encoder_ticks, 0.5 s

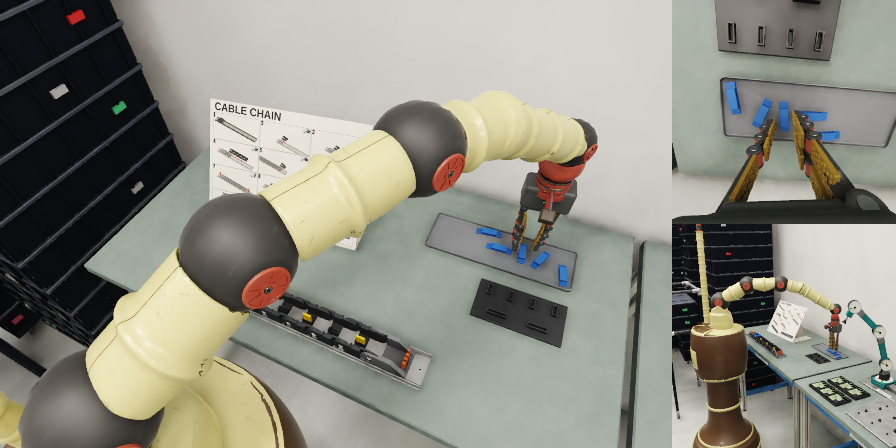R joints 28 60 17 43 1 59 -36, 739 -378 51, 0 1 -100, -12 99 1, 28. Torso joints 313. Base. Camera 37 -313 824, 56 35 -75, 45 -89 -8
2370,2733,2246,2542,2055,2715,1641,28,313,0,0,2048

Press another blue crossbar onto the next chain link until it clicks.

2370,2752,2250,2535,2055,2700,1640,28,313,0,0,2048
